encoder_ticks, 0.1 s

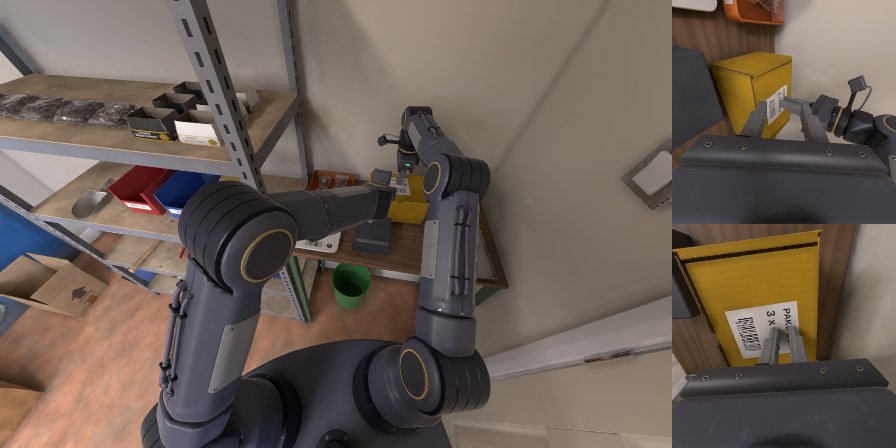R joints 6 53 -12 38 -10 83 -83, 638 -368 997, 3 0 -100, 94 -33 3, 13. L joints -58 53 -10 82 97 -22 1, 540 -252 1069, 76 -39 -52, 46 -24 86, 45. Torso joints 517. Base. Head -11 50. Camera 47 -16 1525, 62 -12 -77, -19 -98 0
2116,2649,1907,2486,1938,2994,1099,13,1393,2656,1930,2977,3150,1792,2060,45,517,0,0,2048,1922,2621

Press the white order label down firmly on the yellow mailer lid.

2119,2653,1908,2487,1940,2990,1098,13,1512,2584,2060,2983,3335,1722,1780,78,516,0,0,2048,1922,2621
